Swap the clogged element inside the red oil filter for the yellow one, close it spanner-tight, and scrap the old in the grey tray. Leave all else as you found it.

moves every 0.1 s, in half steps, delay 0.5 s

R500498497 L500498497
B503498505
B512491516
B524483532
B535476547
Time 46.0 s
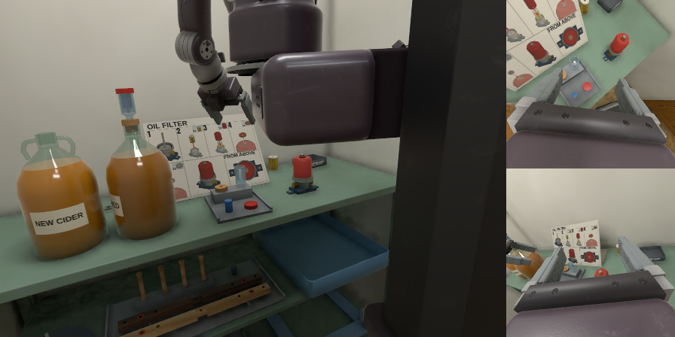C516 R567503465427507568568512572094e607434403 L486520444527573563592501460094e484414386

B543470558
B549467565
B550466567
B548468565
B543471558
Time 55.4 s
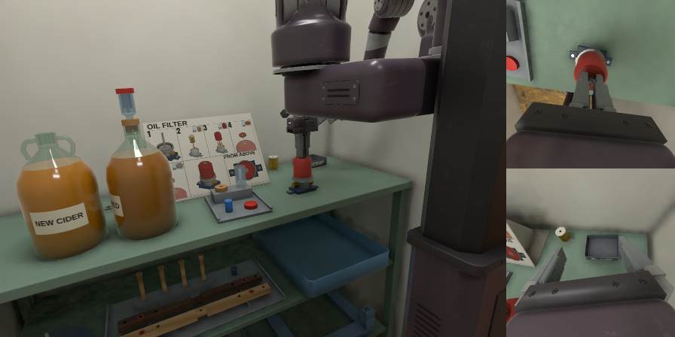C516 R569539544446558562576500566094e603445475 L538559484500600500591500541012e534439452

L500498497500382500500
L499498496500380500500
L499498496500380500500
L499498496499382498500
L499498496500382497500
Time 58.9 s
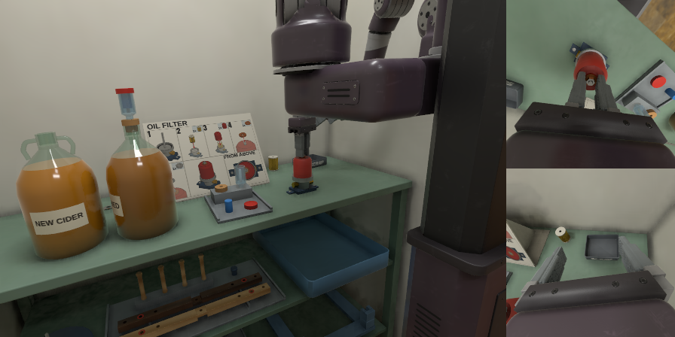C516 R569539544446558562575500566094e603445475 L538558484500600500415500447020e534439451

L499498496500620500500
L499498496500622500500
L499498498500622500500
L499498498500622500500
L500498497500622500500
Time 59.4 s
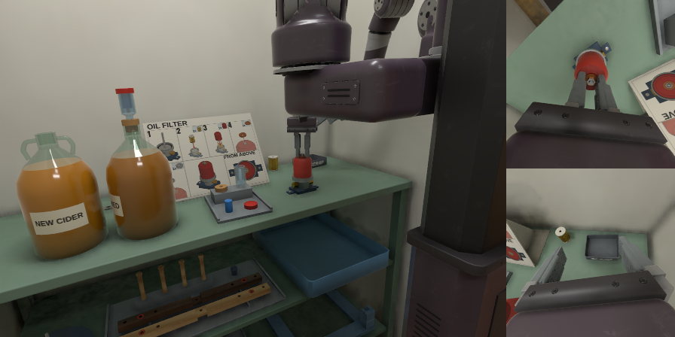C516 R569539544446558562576500566094e603445475 L538558484500600500410500544020e534440451

L499498496500622500500
L499498498500622500500
L499498498502620499500
L500498497502614499489
L500498497500578500500
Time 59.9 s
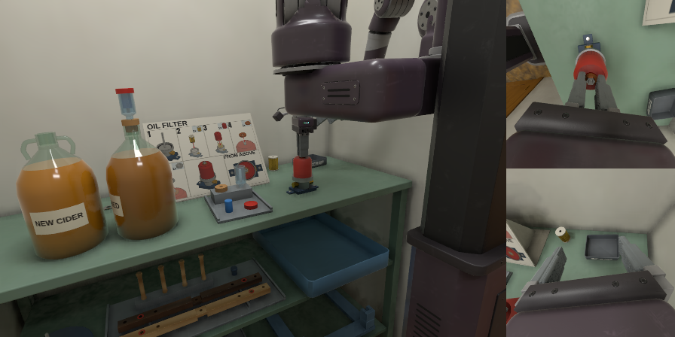C516 R569539544446558562576500566094e603445475 L538558484500600500511500599020e534440451

L499498498
L500498500500464500500
L500498500502408499500
L499498498503382500496
L499498498501376502500
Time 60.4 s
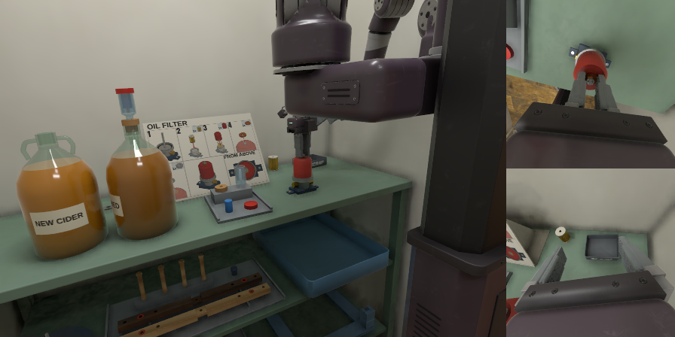C516 R569539544446558562575500566094e603445475 L538558484500600500592500538013e534440451

L499498498500378500500
L499498498500380500500
L497498497500378500500
L499498496500378500500
L499498496500378500500
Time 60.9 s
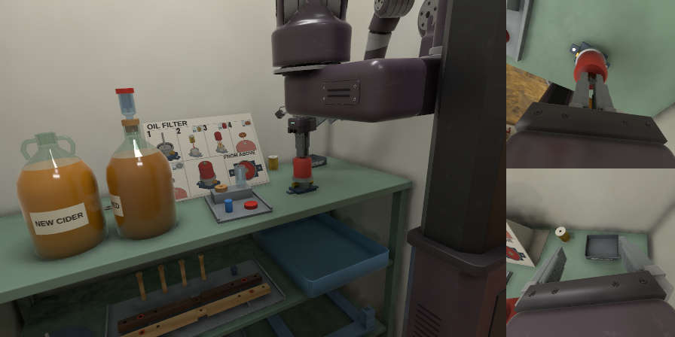C516 R569539544446557562576500566094e603445475 L538558484500600500556500583013e534440451

L499498496500380500500
L499498496500378500500
L499498496500378500500
L500498494500378500500
L500498494500380500500
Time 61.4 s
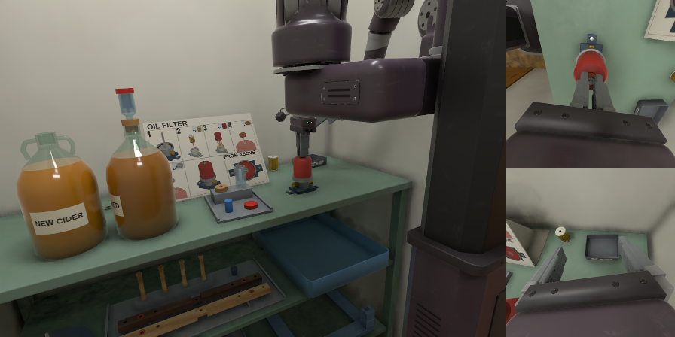C516 R569539544446558562576500566094e603445475 L538558485500600500459500591012e534440451

L500498494499380498500
L500498494499378498500
L500498494500378500500
L502498496500378500500
L503498495500378500500
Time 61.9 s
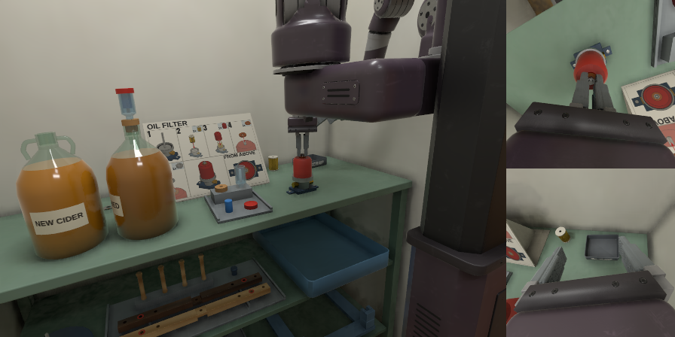C516 R569539544446558562575500566094e603445475 L538558485499600500400499492012e534440451

L502498496502378499500
L502498496502380499500
L503498497500378500500
L503498497500378500500
L503498497502386499510
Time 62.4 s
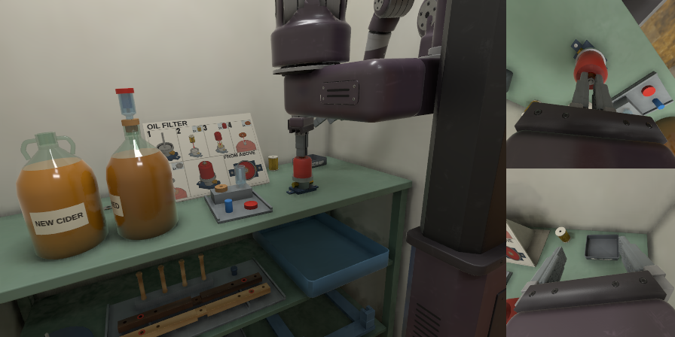C516 R569539544446558562576500566094e603445475 L538558484499600500464499407012e534440450

L503498497502422499508
L502498499500462500500
L500498497500486500500
L499498498
hold
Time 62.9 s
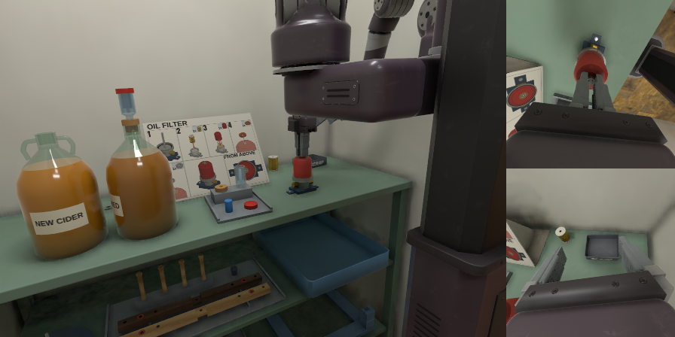C516 R569539544446558562576500566094e603445475 L538558484500600500568500427012e534440450

hold
hold
hold
L500498497500550500500
L500498497500600500500
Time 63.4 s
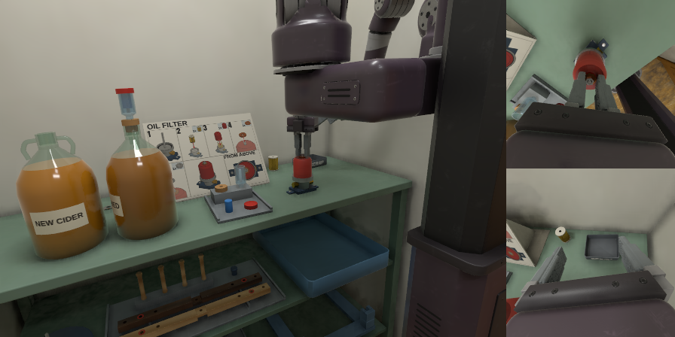C516 R569539544446558562576500566094e603445475 L538558484500600500586500448020e534440450

L500498497500620500500
L499498498500622500500
L499498498500622500500
L499498498499622498500
L500498497499622498500
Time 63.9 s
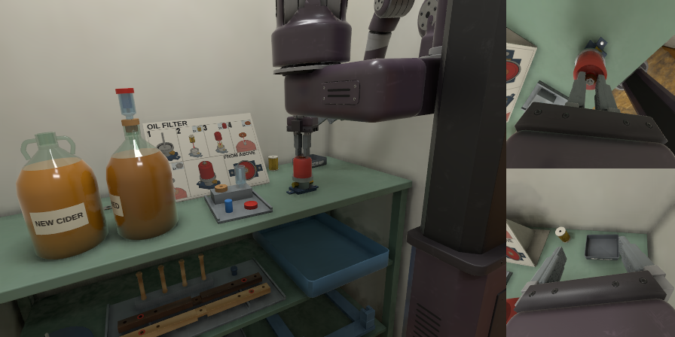C516 R569539544446558562576500566094e603445475 L538558484500600500570500429020e534440450

L499500496502622499500
L499500496502620499500
L499498498500620500500
L499496498500622500500
L499498498500622500500
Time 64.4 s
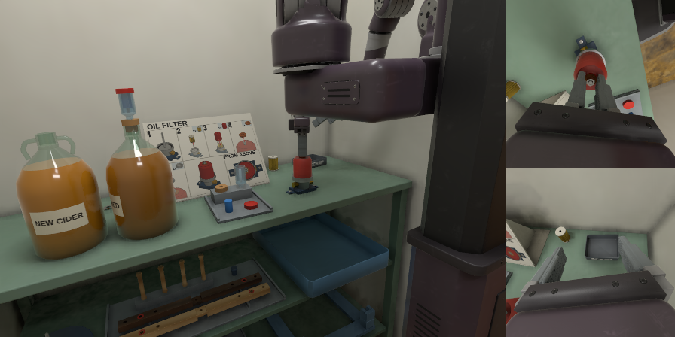C516 R569539544446558562576500566094e603445475 L538558484500600500456499410020e534440450

L500498497500620500500
L499498496500622500500
L499498496500622500500
L497500497500622500500
L499500498500622500500
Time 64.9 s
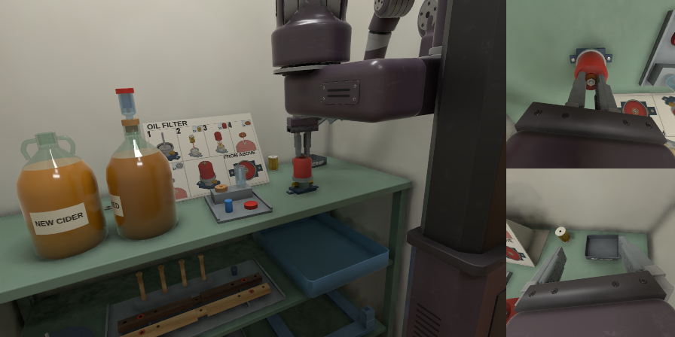C516 R569539544446558562576500566094e603445475 L538558484500600500401500489020e534440450

L499498498500620500500
L500498497500620500500
L500498497502622499500
L500498497502622499500
L499498498500622500500
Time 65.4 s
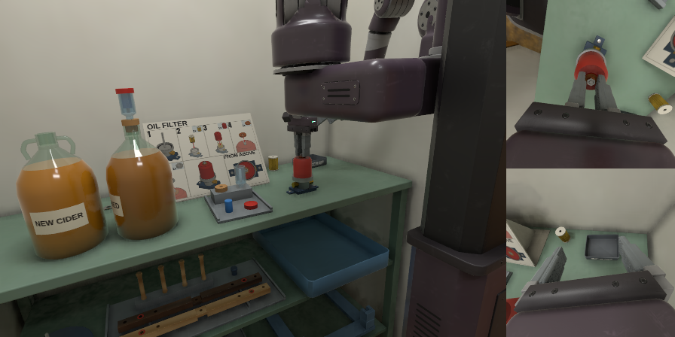C516 R569539544446558562576500566094e603445475 L538558484500600500447500585020e534440450

L499498498501622502500
L499498498502614499489
L499498496500578500500
hold
L500498497500464500500
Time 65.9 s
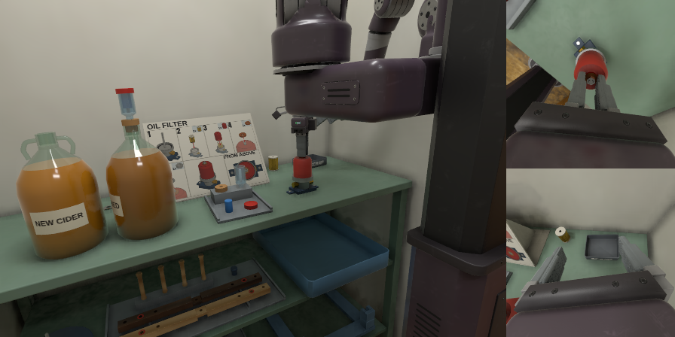C516 R569539544446558562576500566094e603445475 L538558484500600500553500585020e534440450

L500498497502408499500
L500498497500382500496
L500498497500378500500
L500498497500378500500
L500498497500378500500
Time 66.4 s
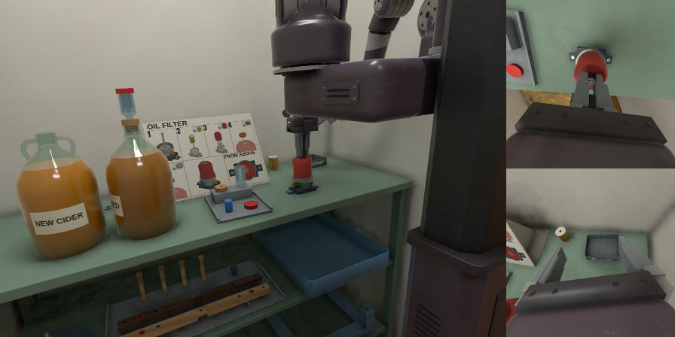C516 R569539544446558562575500566094e603445475 L538558484500600500591500542013e534440450

L500498497500380500500
L500498497500380500500
L500498497500378500500
L499498496500378500500
L499498496500378500500
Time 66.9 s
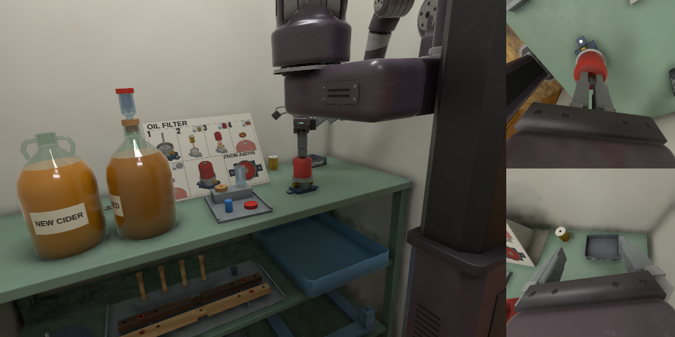C516 R569539544446558562576500566094e603445475 L538558484500600500514500599012e534440449

L499498496500378500500
L500498494500378500500
L500498494500378500500
L502498496500378500500
L502498496502378499500
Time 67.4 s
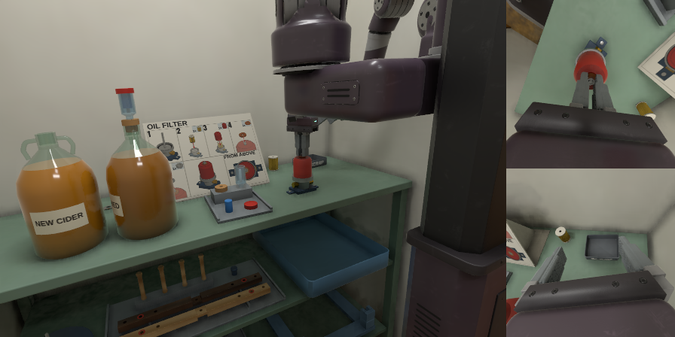C516 R569539544446558562576500566094e604445475 L538558485500600500411500546012e534440449

L502498496502380499500
L502498496499380498500
L502498496499380498500
L502498496502378499500
L502498496502378499500
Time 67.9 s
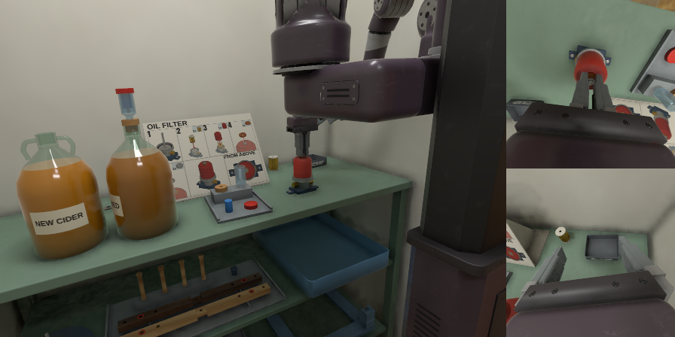C516 R569539544446558562575500566094e603445475 L538558485499600500414499449012e534440449

L502498496500378500500
L502498496500378500500
L502498496500386500510
L502498496500422500508
hold
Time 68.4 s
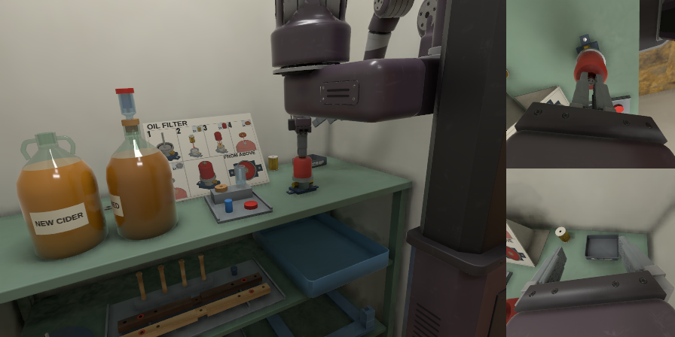C516 R569539544446558562575500566094e603445475 L538558484500600500508500400012e534440449

L499498498500536500500
L499498498500592500500
L499498498500618500500
L499498498502622499500
L499500498499622498500
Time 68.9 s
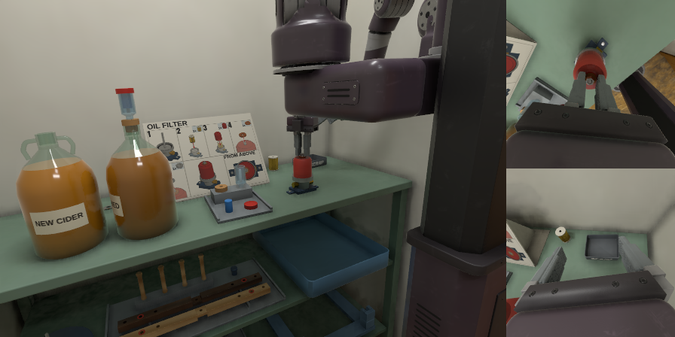C516 R569539544446557562576500566094e604445475 L538558484500600500583500445020e534440449

L499500496500622500500
L500498497500622500500
L500498497500622500500
L499498498500620500500
L497498497500622500500
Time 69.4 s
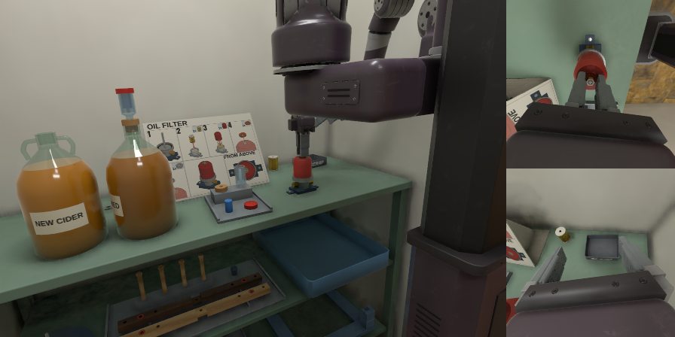C516 R569539544446558562576500566094e603445475 L538558484500600500500500400020e534441449

L497498497500622500500
L500498497500620500500
L500498497500622500500
L500498497500622500500
L499498498500622500500
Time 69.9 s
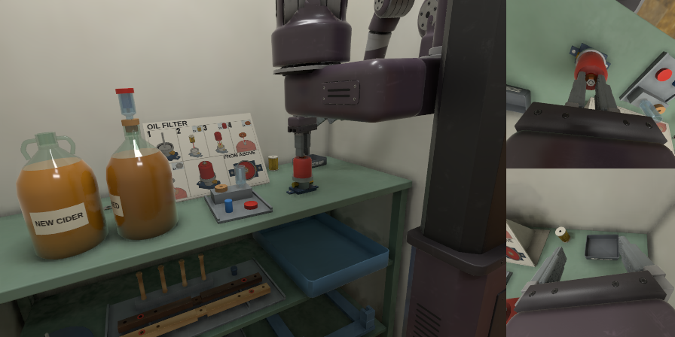C516 R569539544446558562576500566094e603445475 L538558484500600500415500447020e534441449

L499498498500620500500
L499498498500620500500
L500498497500620500500
L500498497500622500500
L499498498500622500500
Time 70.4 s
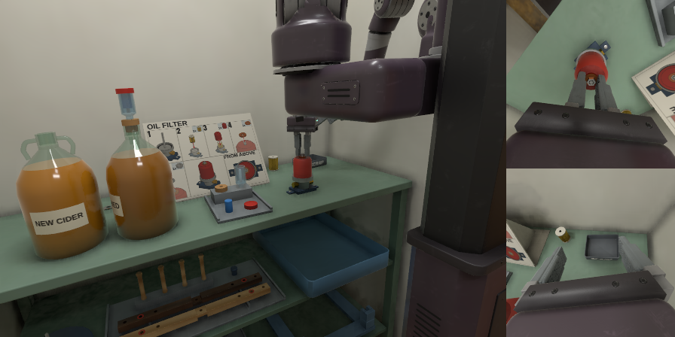C516 R569539544446558562576500566094e603445475 L538558484500600500422500563020e534441449

L499498498500622500500
L497498497502622499500
L499498496502622499500
L500498497500614500489
L500498497500578500500
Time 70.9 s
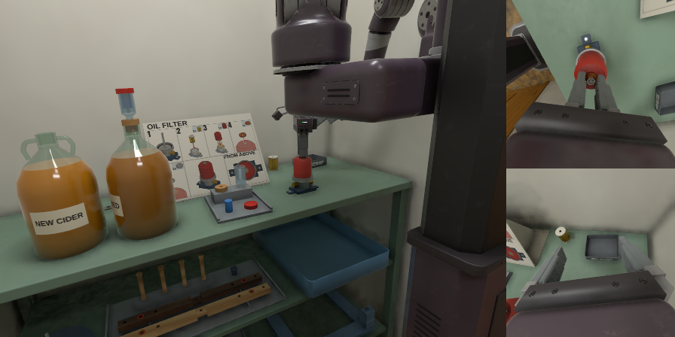C516 R569539544446558562576500566094e603445475 L538558484500600500511500599020e534441449

L499498498502538499500
L500498500502514499500
L500498500500504500496
hold
hold
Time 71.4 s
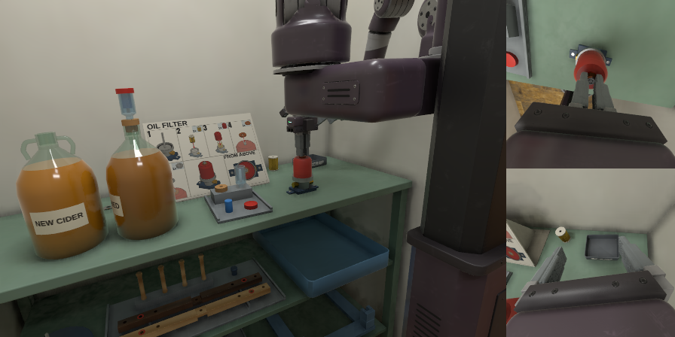C516 R569539544446558562575500566094e603445475 L538558484500600499594500534013e534441449

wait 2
L500498500503448500500
L500498500501398502500
L500498500500378500500
L499498498500378500500
L499498498501378502500
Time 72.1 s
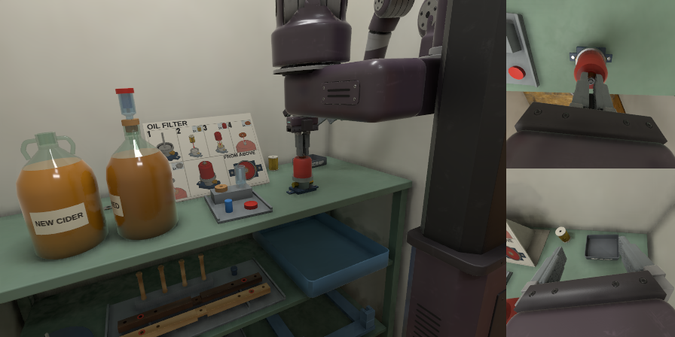C516 R569539544446558562576500566094e603445475 L538558484500600499596500528012e534441449

L499498498501376502500
L497498497500378500500
L497498497500378500500
L497498497500378500500
L499498496500378500500
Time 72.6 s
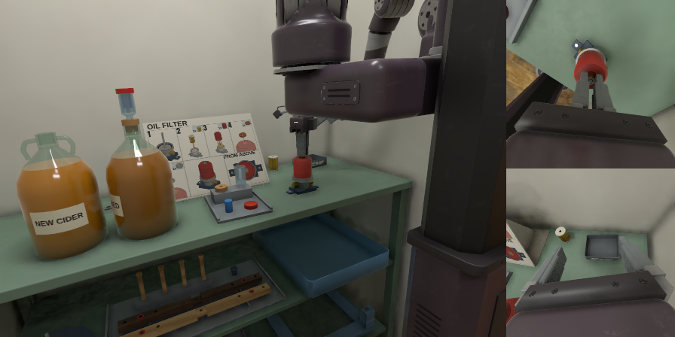C516 R569539544446558562576500566094e603445475 L538558484500600500547500588012e534441449

L499498496500378500500
L498498494500378500500
L499498493500380500500
L500498494500378500500
L500498494499378498500
